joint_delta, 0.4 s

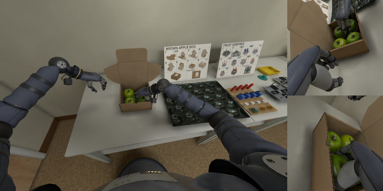R joints 43 31 -53 98 61 -60 -14, 532 -45 60, 4 7 -100, 47 88 8, 71, tips 15 5 125, 21 92 128, 4 91 126, -12 90 122, -28 91 108. L joints 62 49 -54 87 94 -74 -40, 573 220 170, 0 0 -100, -34 94 0, 30, tips 15 -24 125, 21 -69 125, 4 -70 125, -13 -71 122, -28 -72 109. Torso joints 661. Camera 127 -9 608, 64 -7 -77, -12 -99 0

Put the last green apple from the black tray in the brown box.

R495500498498497506497503t500497500i500501500m500503500r500504500l500502499 L500500500500500500500499t500500500i500500500m500500500l500500500
